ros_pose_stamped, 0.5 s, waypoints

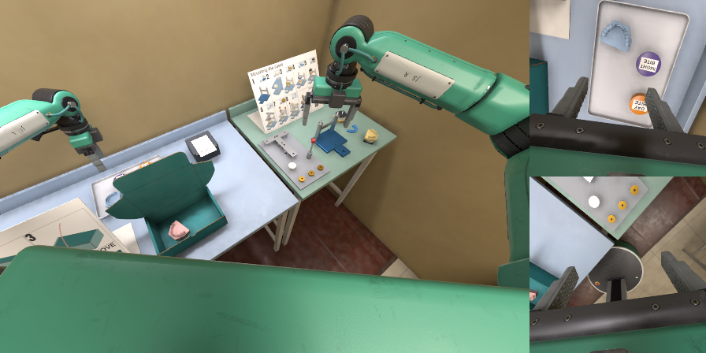R 599 -133 343, 0 0 -100, 0 -100 0, 110. L 511 619 191, -19 0 -98, 77 62 -15, 76. Base. Camera 128 8 718, 57 5 -82, 8 -100 0
right_pose: {position: {x: 0.5987, y: -0.1329, z: 0.3431}, orientation: {x: 1.000, y: 0.000, z: -0.001, w: 0.001}}
right_gripper: {position: 0.1100}
left_pose: {position: {x: 0.5109, y: 0.6193, z: 0.1905}, orientation: {x: -0.431, y: -0.897, z: 0.042, w: 0.087}}
left_gripper: {position: 0.0755}
base: {forward: 0.0000, left: 0.0000, turn_left: 0.000}

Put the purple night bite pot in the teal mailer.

right_pose: {position: {x: 0.5988, y: -0.1330, z: 0.3429}, orientation: {x: 1.000, y: 0.000, z: -0.001, w: 0.001}}
left_pose: {position: {x: 0.5394, y: 0.6662, z: 0.0764}, orientation: {x: -0.247, y: -0.963, z: -0.025, w: 0.103}}
base: {forward: -0.0001, left: 0.0000, turn_left: 0.000}
